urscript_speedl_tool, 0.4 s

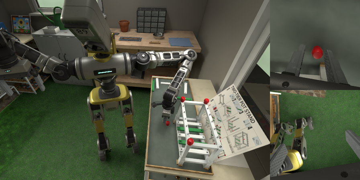R -445 370 432, 0 100 0, -97 0 -22, 110. L 193 761 584, 0 100 0, 26 0 97, 37. Base. Camera 844, -1 66 76, 100 1 0

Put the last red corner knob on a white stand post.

speedl(in_tool([0.000, 0.000, 0.000, 0.00, 0.00, 0.00]), a=5) # right
rq_move(0) # right
speedl(in_tool([-0.059, 0.019, 0.025, 0.00, 0.02, -0.24]), a=5) # left
rq_move(170) # left
set_base([0.000, 0.000, 0.000])
